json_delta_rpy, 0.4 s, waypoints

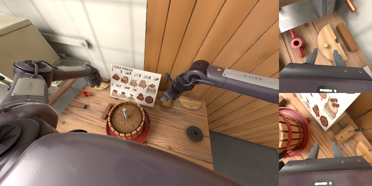R 490 -39 958, 15 25 -96, 83 -56 -2, 40. L 551 573 809, 27 46 -85, 86 -50 0, 50. Base. Camera 126 23 1473, 55 17 -81, 29 -96 0

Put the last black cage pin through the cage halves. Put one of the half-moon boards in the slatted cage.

{"right": {"position": {"x": 138.9, "y": -58.1, "z": -24.8}, "rotation": {"roll": -0.4, "pitch": 0.5, "yaw": -26.3}}, "left": {"position": {"x": 0.4, "y": 0.0, "z": 0.2}}, "base": {"forward": 0.1, "left": 0.0, "turn_left": 0.0}}
